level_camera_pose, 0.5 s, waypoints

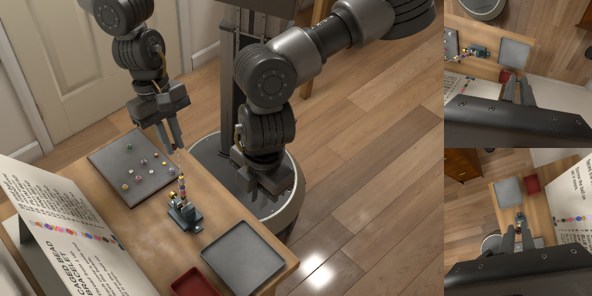R -100 773 632, 25 92 -32, -80 0 -61, 15. L 64 768 499, -1 100 0, 67 1 -74, 11. Base. Camera 1045, 0 78 63, 100 0 0
R475693408525592468420500439015 L516692375499600500567501426011 B500500500

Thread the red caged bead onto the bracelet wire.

R477696407525591468420500439009 L516692375500600500567501426000
